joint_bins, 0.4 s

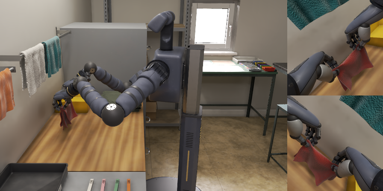R joints 48 -11 -40 86 11 -84 25, 589 138 168, 12 14 -98, 89 42 16, 4, tips 16 42 122, 21 60 125, 4 62 126, -12 56 122, -27 57 110. L joints 44 65 -43 118 49 -58 45, 558 260 167, 21 -17 -96, -97 10 -23, 4, tips 18 -41 122, 22 -60 125, 5 -61 125, -12 -54 122, -27 -57 109. Torso joints 669. Base. Camera -168 1533 731, 21 -92 -33, -98 -22 1

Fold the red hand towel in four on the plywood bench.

126 126 130 128 126 128 125 0 128 128 128 128 128 128 128 128 128 128 128 128 128 128 128 128 128 128 128 128 128 128 0 128 128 128 128 128 128 128 128 128 128 128 128 128 128 128 128 128 128 128
